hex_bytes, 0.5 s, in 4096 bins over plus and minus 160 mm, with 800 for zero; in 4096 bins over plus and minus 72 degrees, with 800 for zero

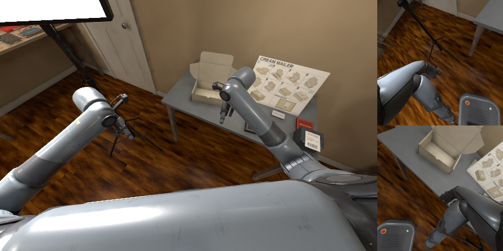R 174 515 372, -18 86 -47, 32 51 80, 96, tips 17 -13 122, 29 105 124, 6 106 125, -18 107 121. L -280 509 272, 38 86 -34, 64 -51 -58, 96, tips 16 13 122, 29 -103 125, 6 -107 125, -18 -106 121. Base. Head -6 58. Camera 1524, 0 85 53, 100 0 0

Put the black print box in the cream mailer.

7FB7FC8008008008000078008008008008008008008008008008008008097FE8088008008000008008008008008008008008008008008008008097FD627800800
